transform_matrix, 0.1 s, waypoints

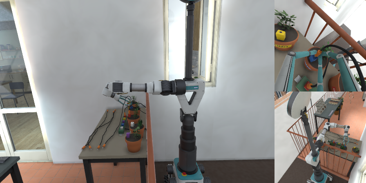R -293 -538 163, -22 82 -53, 95 31 8, 6, tips 0 -20 197, 3 2 200, -4 2 200. Base. Camera 1339 -369 746, -96 -6 -27, -4 100 -6
matrix: -0.229 0.949 -0.219 -0.293 0.486 0.306 0.819 -0.538 0.844 0.081 -0.531 0.163; gripper: 0.006; thumb: 0.000 -0.020 0.197; index: 0.003 0.002 0.200; middle: -0.004 0.002 0.200
base: 0.000 0.000 0.000

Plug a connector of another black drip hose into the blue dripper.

matrix: -0.230 0.948 -0.218 -0.293 0.488 0.307 0.817 -0.538 0.842 0.081 -0.534 0.155; gripper: 0.047; thumb: 0.000 0.007 0.187; index: -0.037 -0.021 0.174; middle: 0.037 -0.022 0.173
